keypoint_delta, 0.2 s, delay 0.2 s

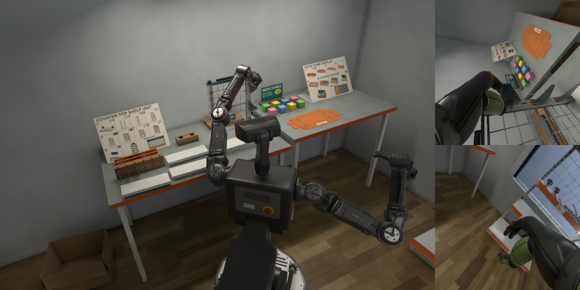R 774 932 1060, 7 100 5, 78 -8 63, 42, tips 15 18 124, 24 75 125, 6 75 125, -10 40 66, -21 39 59. L 166 683 1719, -20 79 58, -91 7 -41, 0, tips 15 -38 124, 24 -50 125, 6 -53 125, -10 -43 56, -22 -42 51. Base. Camera 1798, -4 53 85, 100 7 0

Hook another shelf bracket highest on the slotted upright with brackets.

R499499500t500499500m500501500r500500500l500500500 L503498502500499502500499502t503487496i500500499m500504498r500500500l500500500 B500500500
